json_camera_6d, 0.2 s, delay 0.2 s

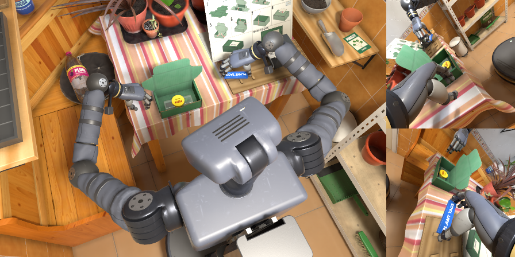R 177 -226 1220, -1 36 93, -100 0 -1, 95, tips 15 -10 123, 21 100 125, 4 101 125, -12 92 121, -28 93 108. L -211 -87 1183, 7 41 91, -97 24 -4, 28, tips 15 -26 124, 23 -68 126, 6 -68 125, -10 -41 66, -22 -39 59. Base. Camera 1880, 0 -43 -90
{"right": {"position": [0.177, -0.226, 1.220], "rotation": [0.009, 0.935, -0.355, -1.000, 0.004, -0.015], "gripper": 0.095, "thumb": [0.015, -0.010, 0.123], "index": [0.021, 0.100, 0.125], "middle": [0.004, 0.101, 0.125], "ring": [-0.012, 0.092, 0.121], "little": [-0.028, 0.093, 0.108]}, "left": {"position": [-0.211, -0.087, 1.183], "rotation": [0.239, 0.877, -0.417, -0.969, 0.245, -0.040], "gripper": 0.028, "thumb": [0.015, -0.026, 0.124], "index": [0.023, -0.068, 0.126], "middle": [0.006, -0.068, 0.125], "ring": [-0.010, -0.041, 0.066], "little": [-0.022, -0.039, 0.059]}, "base": [0.000, 0.000, 0.000]}

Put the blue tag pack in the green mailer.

{"right": {"position": [0.089, -0.187, 1.209], "rotation": [0.276, 0.910, -0.308, -0.960, 0.250, -0.123], "gripper": 0.081, "thumb": [0.015, 0.000, 0.126], "index": [0.021, 0.094, 0.126], "middle": [0.004, 0.097, 0.126], "ring": [-0.012, 0.092, 0.121], "little": [-0.028, 0.093, 0.108]}, "left": {"position": [-0.211, -0.087, 1.183], "rotation": [0.239, 0.877, -0.417, -0.969, 0.245, -0.039], "gripper": 0.028, "thumb": [0.016, -0.026, 0.124], "index": [0.023, -0.068, 0.126], "middle": [0.006, -0.068, 0.125], "ring": [-0.010, -0.041, 0.065], "little": [-0.021, -0.038, 0.059]}, "base": [0.000, 0.000, 0.000]}
